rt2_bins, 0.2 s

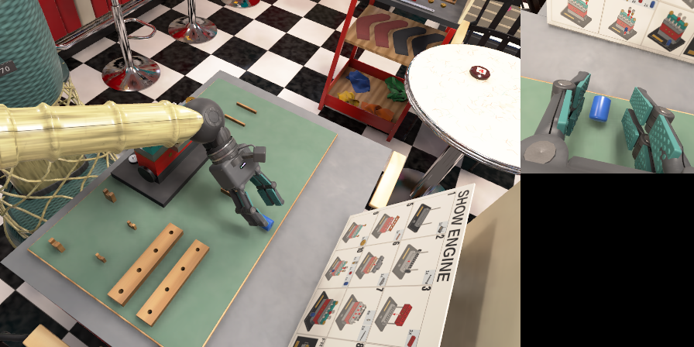R 864 226 78, 70 13 -70, 19 -98 0, 53. Base. Camera 1085 -102 724, -36 48 -80, 71 70 10

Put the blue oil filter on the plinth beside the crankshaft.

0 129 129 117 128 128 128 135 128 128 128
